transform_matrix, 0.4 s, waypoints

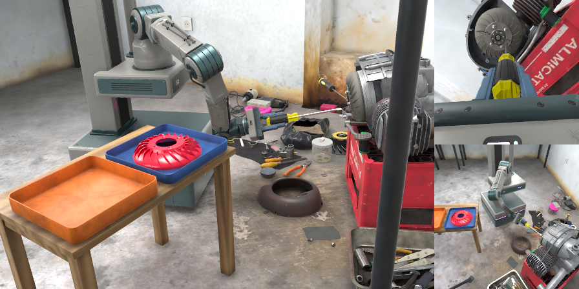R 546 -41 328, 97 13 18, 23 -63 -75, 31. Base. Camera 746 -1588 952, -25 87 -42, 97 25 -6
matrix: -0.013 0.225 0.974 0.546 -0.768 -0.626 0.135 -0.041 0.640 -0.747 0.181 0.328; gripper: 0.031
base: 0.000 0.000 0.000

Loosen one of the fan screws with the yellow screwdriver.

matrix: 0.035 0.228 0.973 0.548 -0.879 -0.456 0.138 -0.012 0.475 -0.861 0.184 0.333; gripper: 0.021
